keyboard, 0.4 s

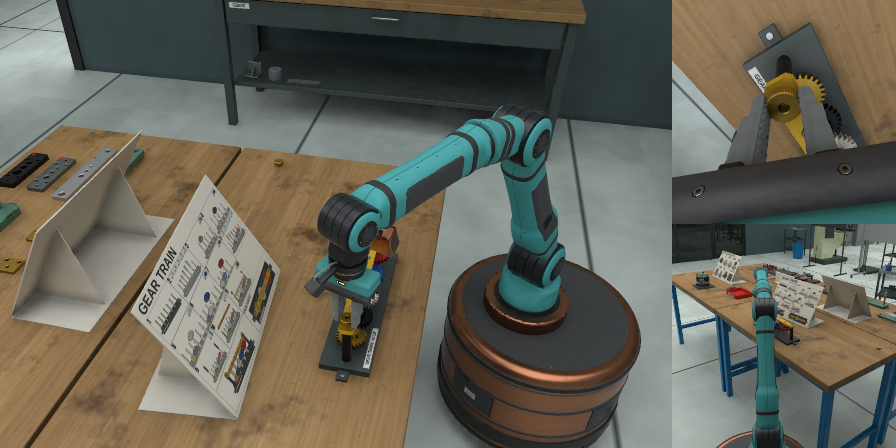R 22 833 816, 0 100 0, -86 0 50, 26. Base. Camera 1818, 0 60 80, 100 0 0

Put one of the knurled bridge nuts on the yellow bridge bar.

> f1 q23 z15
